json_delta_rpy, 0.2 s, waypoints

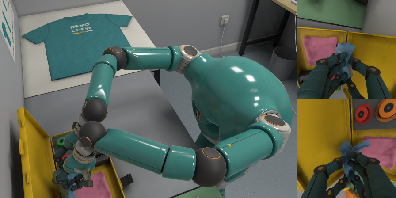R 709 -26 934, 56 2 -83, -82 13 -56, 0, tips 0 -7 145, 12 7 144, -12 5 147. L 713 42 932, 41 -10 -91, 91 -6 42, 0, tips 0 10 146, 12 -6 147, -12 -4 147. Base. Camera 696 509 1689, -35 -63 -70, -88 48 0

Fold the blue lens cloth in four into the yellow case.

{"right": {"position": {"x": 4.1, "y": -1.1, "z": -3.9}, "rotation": {"roll": 0.1, "pitch": -0.4, "yaw": -0.2}, "thumb": {"thumb_x": 0.0, "thumb_y": 19.0, "thumb_z": -10.4}, "index": {"index_x": 0.0, "index_y": -10.5, "index_z": -4.9}, "middle": {"middle_x": 0.0, "middle_y": -17.4, "middle_z": -9.1}}, "left": {"position": {"x": 4.2, "y": 1.1, "z": -3.0}, "rotation": {"roll": -0.2, "pitch": -0.4, "yaw": 0.0}, "thumb": {"thumb_x": 0.0, "thumb_y": -22.4, "thumb_z": -11.9}, "index": {"index_x": 0.0, "index_y": 16.9, "index_z": -8.3}, "middle": {"middle_x": 0.0, "middle_y": 18.7, "middle_z": -9.6}}}
